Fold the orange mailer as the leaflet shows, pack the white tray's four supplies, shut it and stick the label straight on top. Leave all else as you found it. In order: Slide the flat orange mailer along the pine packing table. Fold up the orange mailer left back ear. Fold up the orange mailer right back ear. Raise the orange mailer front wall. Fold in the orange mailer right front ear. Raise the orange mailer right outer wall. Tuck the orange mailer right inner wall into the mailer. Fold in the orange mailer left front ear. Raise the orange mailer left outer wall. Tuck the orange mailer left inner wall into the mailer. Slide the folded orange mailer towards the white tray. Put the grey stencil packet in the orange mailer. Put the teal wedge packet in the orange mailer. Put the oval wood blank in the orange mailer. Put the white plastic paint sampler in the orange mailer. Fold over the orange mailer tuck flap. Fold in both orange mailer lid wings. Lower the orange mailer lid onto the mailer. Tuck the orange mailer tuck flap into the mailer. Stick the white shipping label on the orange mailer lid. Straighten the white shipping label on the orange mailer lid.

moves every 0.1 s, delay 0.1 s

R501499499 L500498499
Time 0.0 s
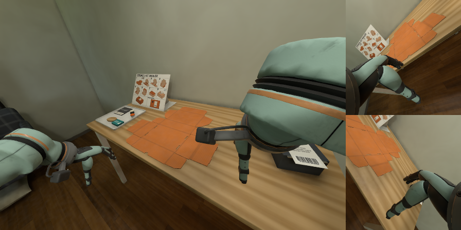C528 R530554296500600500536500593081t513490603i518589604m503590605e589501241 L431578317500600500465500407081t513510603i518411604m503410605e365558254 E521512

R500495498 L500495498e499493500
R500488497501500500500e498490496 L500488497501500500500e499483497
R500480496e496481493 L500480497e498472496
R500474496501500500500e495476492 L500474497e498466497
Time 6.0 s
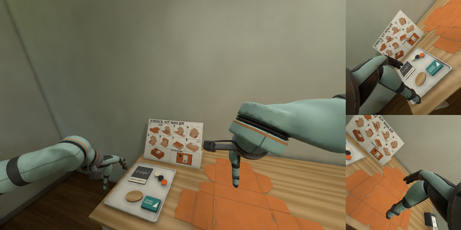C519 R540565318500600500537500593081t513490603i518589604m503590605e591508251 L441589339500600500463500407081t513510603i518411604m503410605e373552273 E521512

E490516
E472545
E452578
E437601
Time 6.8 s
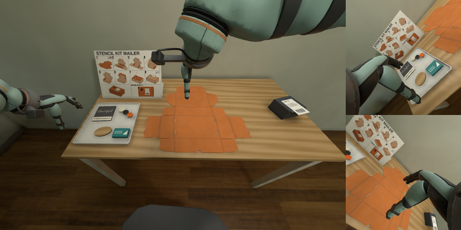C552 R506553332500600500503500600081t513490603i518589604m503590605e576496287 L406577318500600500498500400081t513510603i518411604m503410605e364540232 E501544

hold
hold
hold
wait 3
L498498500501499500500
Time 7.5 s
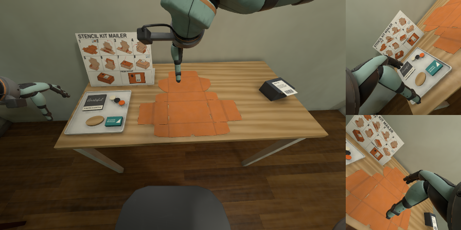C554 R503552332500600500500500600081t513490603i518589604m503590605e575495290 L403577316500600500500500400081t513510603i518411604m503410605e364539230 E500546

L490499504502496499500e499507499
L480501509502492497500e498519501
Re499501501 L471505514503489495500e498531502
L465513518504486493500e500541504
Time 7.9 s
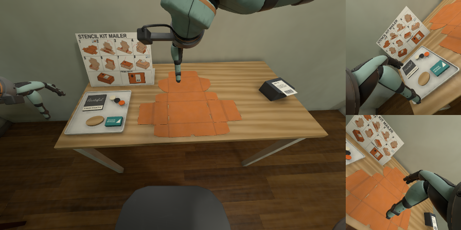C554 R503552332500600500500500600081t513490603i518589604m503590605e575495290 L395578321505600503511503401081t513510603i518411604m503410605e364547230 E500546

L466524523503485491500e504550513
L476535529500486489500e510558524
L493547536497488489500e518561537
L516555543494492490500e528559550
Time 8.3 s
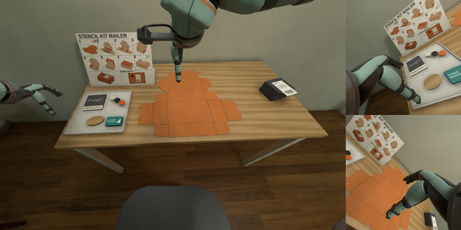C554 R503552333500600500500500600081t513490603i518589604m503590605e575495290 L385594334520598505531498405081t513510603i518411604m503410605e368571240 E500546

L542555550492498492500e539553561
L567549553491504496500e549541568
L586538551491509500500e557528570
L597523545493512504500e561514567
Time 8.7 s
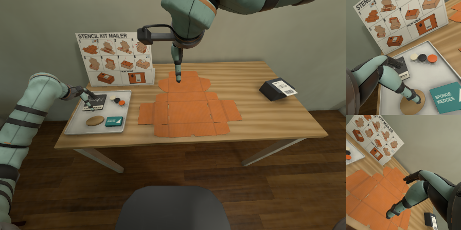C554 R503552332500600500500500600081t513490603i518589604m503590605e575495289 L411616356528595489526481405081t513510603i518411604m503410605e389589268 E500546

L599510537495514508500e563502561
L592499527497514511500
L579492518499513511500
L562489511501511510500
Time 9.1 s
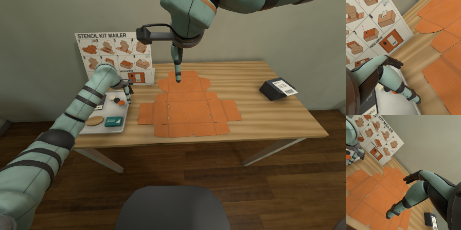C554 R503552332500600500500500600081t513490603i518589604m503590605e574495289 L449618368510597478509477403081t513510603i518411604m503410605e413587290 E500546

L543490506502508508500
L523493503502504505500
L508496500
hold
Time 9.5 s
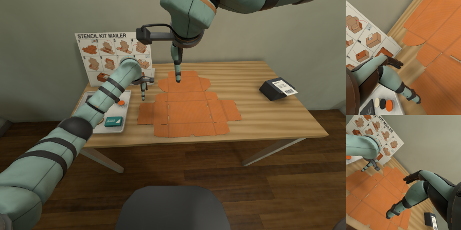C554 R503552332500600500500500600081t513490603i518589604m503590605e574495289 L461616370500598479504479402081t513510603i518411604m503410605e422584295 E500546

hold
hold
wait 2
L501497498
hold
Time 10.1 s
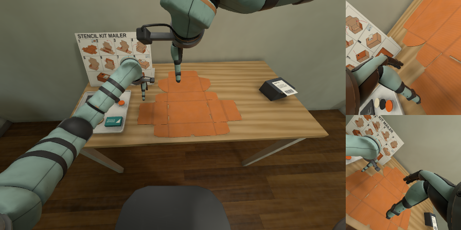C554 R503552332500600500500500600081t513490603i518589604m503590605e575495289 L461616370501598479504479402081t513510603i518411604m503410605e422584295 E500546

L500497498
hold
hold
hold
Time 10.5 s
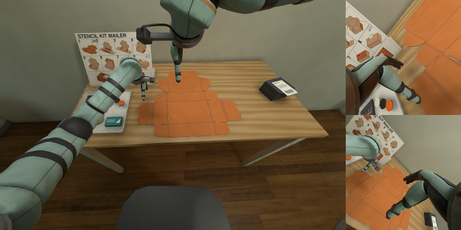C554 R503552332500600500500500600081t513490603i518589604m503590605e575495289 L461616370501598479504479402081t513510603i518411604m503410605e422584295 E500546

R499499498
R496502497497501503500
R491506494493502509500e502508506
R484511490489503515500e503513509
R477512486484505520500e504518512
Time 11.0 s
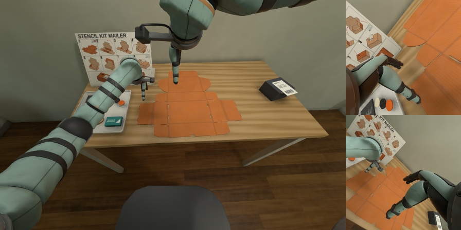C554 R500555330491599493502508600081t513490603i518589604m503590605e575498291 L461616370501598479504479402081t513510603i518411604m503410605e422584295 E500546

R470511483478508527500e505524514
R463506481473511533500e507530516
R459496482467515539500e509534516
R458483486460520544500e512541516
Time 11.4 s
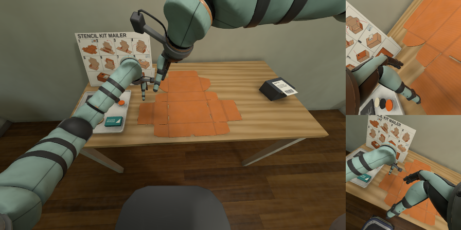C554 R483558322449578465504544590081t513490603i518589604m503590605e578509297 L461616370501598479504479402081t513510603i518411604m503410605e422584295 E500546

R462470496453525547500e513546515
R472457512446530550500e515551512
R489450533439534552500e516556509
R511451557433536554500e518559504
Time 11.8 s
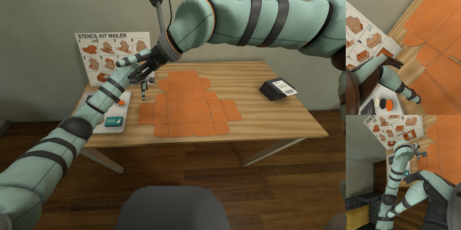C554 R467541324405493470481591538081t513490603i518589604m503590605e583529302 L461616370501598479504479402081t513510603i518411604m503410605e422584295 E500546

R536464579428537555500e519562499
R563487595424538556500
R587518600422539558500
R605552592423540559500
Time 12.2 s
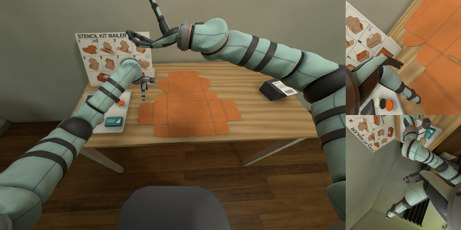C554 R488528364449443565416550478081t513490603i518589604m503590605e592553300 L461616370501598479504479402081t513510603i518411604m503410605e422584295 E500546

R615584573427541559500
R616603547432543558500
R606603522440544552500
R589588502448542544500
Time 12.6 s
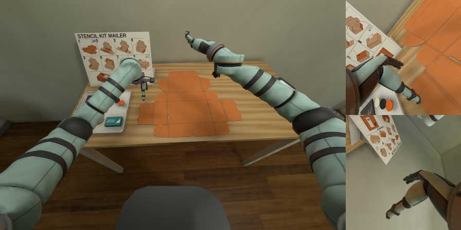C554 R539569393522532592413463533081t513490603i518589604m503590605e598576289 L461616370501598479504479402081t513510603i518411604m503410605e421584295 E500546

R569568489456538535500
R550553481463532527500e494515495
R536544476467527523500e492514497
R527536473470522520500e492511498
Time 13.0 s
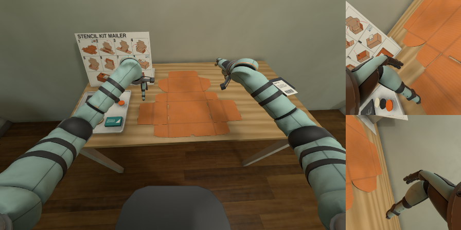C554 R567600386526589538466472590081t513490603i518589604m503590605e598584285 L461616370501598479504479402081t513510603i518411604m503410605e422584295 E500546

R519529473474517516500e493508499
R513522475478513513500e494506500
R508516478482509510500e495505501
R505511483487506507500e496503501
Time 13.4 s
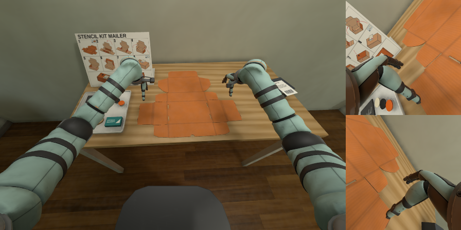C554 R574613374507600499492502600081t513490603i518589604m503590605e596587283 L461616370501598479504479402081t513510603i518411604m503410605e422584295 E500546

R503506489492504505500e497502501
R501501494496502503500
hold
hold
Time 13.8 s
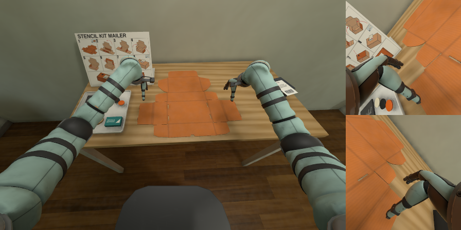C554 R575616370500599488496512599081t513490603i518589604m503590605e596588283 L461616370501598479504479402081t513510603i518411604m503410605e422584295 E500546

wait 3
R499497498
R499496498
hold
hold
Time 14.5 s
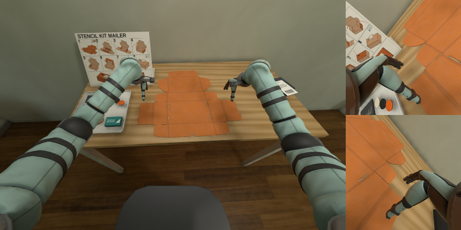C554 R575615370500599488496512599081t513490603i518589604m503590605e596588283 L461616370501598479504479402081t513510603i518411604m503410605e422584295 E500546

hold
R499502498t500504501i500496501m500495500 L500502499t500496501i500504501m500504500
R499505498t500510501i500490501m500490500 L500505499t500490501i500510501m500510500
Rt500511501i500488501m500488500 Lt500489501i500512501m500512500
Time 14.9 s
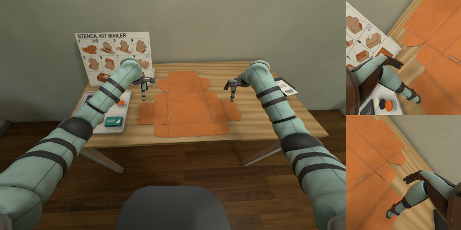C554 R575617369500599488496512599079t513493604i518585605m503585605e596588283 L461617370501598479504479402079t513507604i518415605m503414605e422585295 E500546

Rt500506500i500495500m500494500 L499500498t500487500i500512500m500512500
Rt500504500i500496500m500495500 Lt500489500i500511500m500512500
Rt500504500m500498500 Lt500488500i500511500m500512500
Rt500514501i500491501m500495500 Lt500487500i500511500m500512500
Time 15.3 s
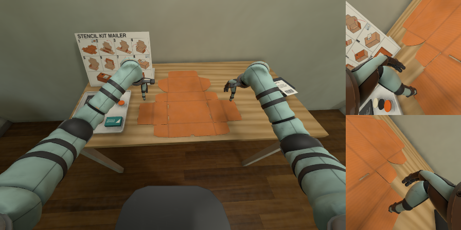C554 R575617369500599488496512599063t513501604i518577606m503577605e596588282 L461617370501598479504479402050t513493605i518430606m504429605e422585295 E500546

Rt500502500i500499500m500499500 Lt500488500i500511500m500512500
Rt500510500i500494500m500496500 Lt500489500i500511500m500512500
Rt500495499i500503499m500501500 Lt500492500i500506500m500505500
Lt500497500i500505500m500505500
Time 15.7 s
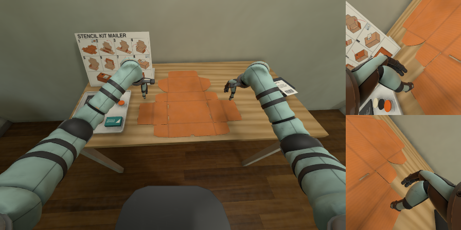C554 R575617369500599488496512599051t513509605i518572606m504574605e596588282 L461617370501598479504479402025t513480605i518442606m504442605e422585295 E500546

Rm500501500 Lm500501500
R502508501 L502508500t500499500
R508533506500499499500 L508532504m500501500
R510546508 L510546505500499500500
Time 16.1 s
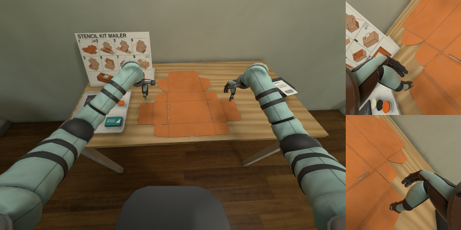C554 R577624371501599488495512599059t513503604i518576605m504576605e595590283 L463624371501598479504479402021t513478605i518445606m504444605e424586295 E500546

R506535504 L506535502t500499500
R502518499 L501518499
R499506497 L499506497
Li500499500
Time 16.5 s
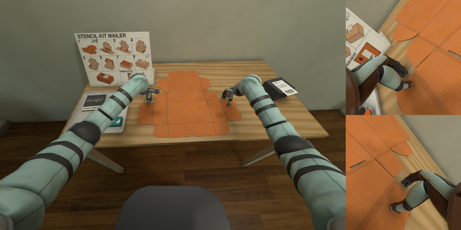C554 R579634372501599489495511599060t513503604i518576605m503576605e593592282 L464634372501598480505480402020t513478605i518445605m504444605e427589294 E500546

Li500499500
hold
R500502497 L500502498
R500501493 L500501493
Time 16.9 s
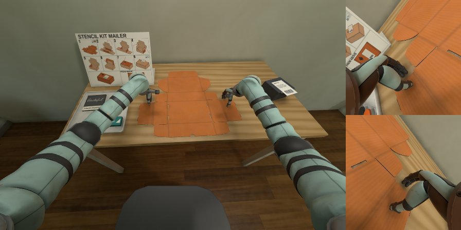C554 R579634372501599489495511599061t513503604i518576605m503577605e593592282 L465634372501598480505480402020t513477605i518445605m504445605e427589294 E500546

R500500490m500498501 L500500490
Li500499501
Rm500497501
Rm500496501 L499500498
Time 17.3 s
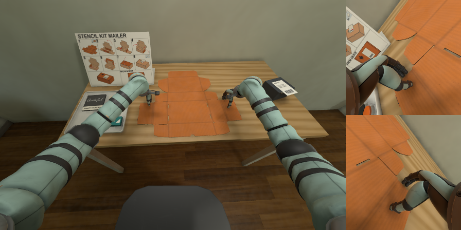C554 R579633370501599489495511599061t513503604i518576605m503578605e595593280 L465634370501598480505480402020t513477605i518444606m504445605e425590293 E500546

Li500499500
Rm500495501 B497500500
B487497499
B473494497
B460491496
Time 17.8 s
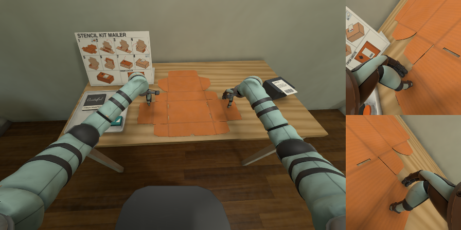C555 R579633369501599489495511599061t513503604i518576605m503577605e596593275 L465634369501598480505480402021t513477605i518444605m504444605e426590288 E500546

Rm500494500 B452489496
B450489496
Li501501500 B455490496
Li500501500 B466492497
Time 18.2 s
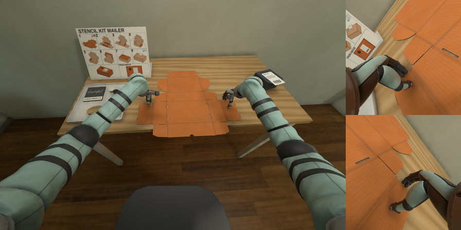C554 R578633370501599489495511599059t513503604i518576605m504573605e595593278 L464633370501598480505480402021t513477605i518443606m504444605e425590291 E500546

Rm500499500 B481496498
Rm500501500
Rm500502500
Rm500503500
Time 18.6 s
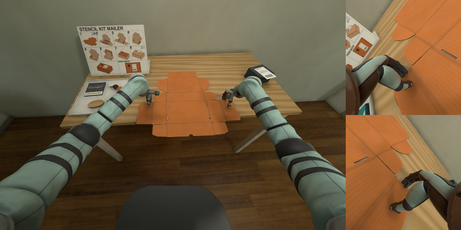C554 R578634371501599488495512599058t513503604i517575605m504572605e594593281 L464634370501598479505479402020t513477605i518446605m504445605e425590294 E500546

Rm500504500
Ri501504500m500504500 Li500496501
Rm500504500 Li500496501m500498501
Ri501503500 Lm500499500
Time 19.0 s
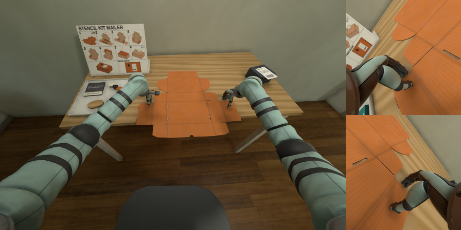C554 R579634370501599488495512599059t513503604i518575605m504575605e594593280 L465634370501598479505479402020t513477605i518446605m504445605e425590293 E500546

hold
Rm500503501 Li500496501
hold
R498499497500500500500 L498499495
R496500492 L496500488
R496501491i500499500 L495501486
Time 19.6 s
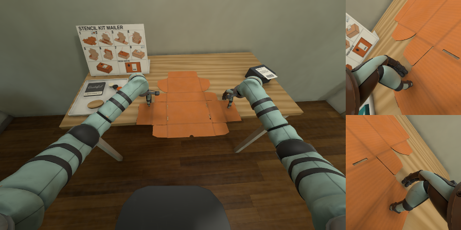C554 R578633369501599489495511599062t513503604i518577605m503577605e595594279 L464634368501598480505479402021t513477605i518443606m504444605e423591291 E500546

L497502490i500499500m500501500
R498501497m500497500
Ri499499500 Li500501499
Rm501495500 Li500502499
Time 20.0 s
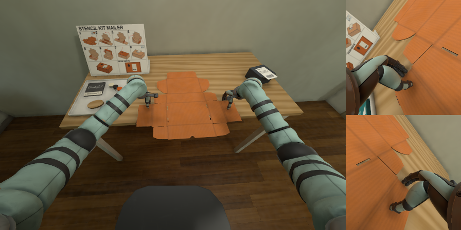C554 R577633368501599489495511599062t513503604i518577605m503580605e595594278 L463634366501598480505480402022t513477605i518441606m504444605e422593290 E500546

Ri499499500m501495501 Li500502500
Ri500499500m501495501 Li500502500
R495492491502496501500 L497498501501500495500i500502500
R486476478508488504500i500498501m500496501 L492494506503498485500i500502500m500499501
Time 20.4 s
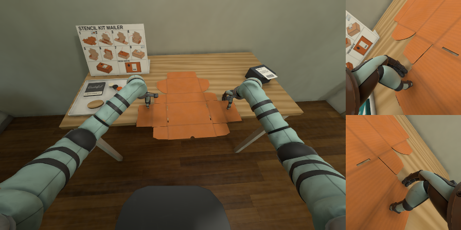C554 R576632366501600491493509599060t513503604i517576605m504575606e596595276 L463634366504598480504480402020t513477605i518444605m504445605e421593289 E500546

R473471467512483506500i500499500m500499500 L490489508505497477500
R460481460513482506500m500501499 L489488507507497474500
R452491457513482506500i500501500 L490491507507497472500
R450494456513481507500 L492494509507497472500
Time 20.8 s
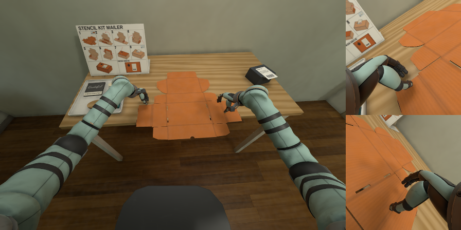C554 R560624351493599510467488594059t513503604i517575605m504575605e603601261 L460630370541591489502487401020t513477605i518445605m504444606e414596284 E500546

R450496456513481507500m500501500 L495499511507496472500
R450497456512481507500e493519467 L499503510507496472500
R452503458513481507500 L501506509507496472500
R454516462513481507500 L503509508507496472500
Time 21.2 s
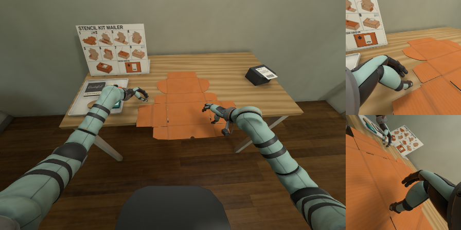C554 R539624334479594525445467577060t513503604i517576606m504575605e600610246 L460630376575566500504496400020t513477605i518445605m504444606e416601279 E500546

R466523473510485505500 L503508506506496479500
R484522488505493503500 L502504502503498490500
R495520497
R500519499
